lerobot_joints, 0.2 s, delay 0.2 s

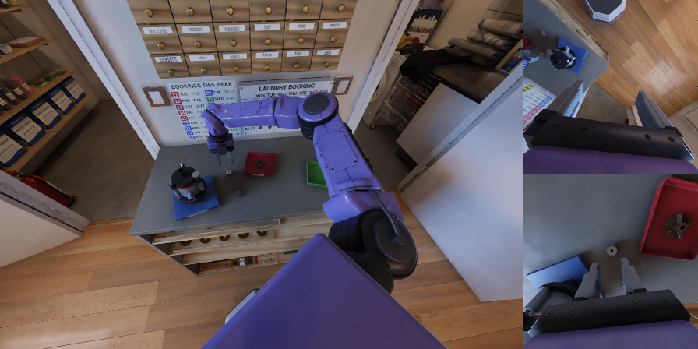R joints 107 36 57 73 85 87 32, 604 -262 93, -1 0 -100, -46 -89 0, 38. L joints 152 -1 14 47 44 -133 61, 540 171 484, 0 0 -100, 0 100 0, 94. Torso joints 778. Base. Head -40 50. Camera 109 -49 629, 49 -41 -77, -64 -77 0
{"right_j1.pos": 106.8, "right_j2.pos": 36.5, "right_j3.pos": 57.2, "right_j4.pos": 73.1, "right_j5.pos": 85.3, "right_j6.pos": 87.4, "right_j7.pos": 31.5, "right_grip.pos": 40, "left_j1.pos": 152.2, "left_j2.pos": -1.4, "left_j3.pos": 14.0, "left_j4.pos": 47.3, "left_j5.pos": 43.6, "left_j6.pos": -133.1, "left_j7.pos": 60.7, "left_grip.pos": 100, "t1.pos": 778.1, "forward.pos": 0.0, "left.pos": 0.0, "turn_left.pos": 0.0, "pan.pos": -39.9, "tilt.pos": 50.4}

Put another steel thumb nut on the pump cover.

{"right_j1.pos": 102.3, "right_j2.pos": 36.1, "right_j3.pos": 56.5, "right_j4.pos": 71.7, "right_j5.pos": 85.3, "right_j6.pos": 81.7, "right_j7.pos": 0.1, "right_grip.pos": 40, "left_j1.pos": 152.2, "left_j2.pos": -1.4, "left_j3.pos": 14.0, "left_j4.pos": 47.3, "left_j5.pos": 43.6, "left_j6.pos": -133.1, "left_j7.pos": 60.7, "left_grip.pos": 100, "t1.pos": 778.1, "forward.pos": 0.0, "left.pos": 0.0, "turn_left.pos": 0.0, "pan.pos": -39.8, "tilt.pos": 50.4}
